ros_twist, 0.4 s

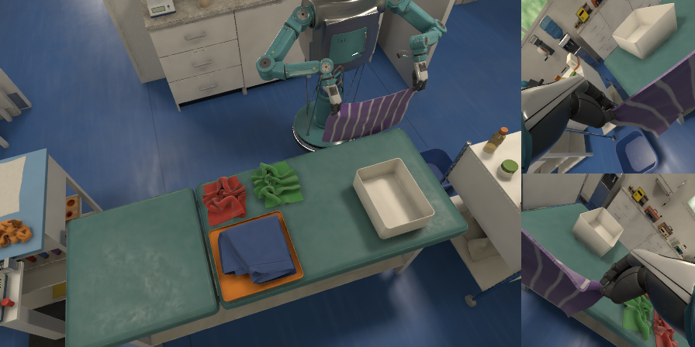R 467 -205 933, 0 0 -100, 100 0 0, 1, tips 14 41 123, 21 56 125, 4 58 126. L 466 233 932, 0 0 -100, -100 0 0, 0, tips 15 -45 123, 21 -52 126, 4 -51 124. Base. Camera 1551 -802 2253, -54 10 -84, 28 96 -7

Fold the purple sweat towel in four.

right_twist: {linear: {x: 0.001, y: 0.002, z: -0.011}, angular: {x: -0.01, y: 0.00, z: 0.00}}
right_gripper: {position: 0.000}
right_thumb: {thumb_x: 0.000, thumb_y: 0.000, thumb_z: 0.000}
right_index: {index_x: 0.000, index_y: 0.000, index_z: 0.000}
right_middle: {middle_x: 0.000, middle_y: 0.000, middle_z: 0.000}
left_twist: {linear: {x: 0.003, y: 0.003, z: -0.009}, angular: {x: 0.00, y: 0.00, z: 0.00}}
left_gripper: {position: 0.000}
left_thumb: {thumb_x: 0.000, thumb_y: 0.000, thumb_z: 0.000}
left_index: {index_x: 0.000, index_y: 0.000, index_z: 0.000}
left_middle: {middle_x: 0.000, middle_y: 0.000, middle_z: 0.000}
cmd_vel: {linear: {x: 0.000, y: 0.000}, angular: {z: 0.000}}
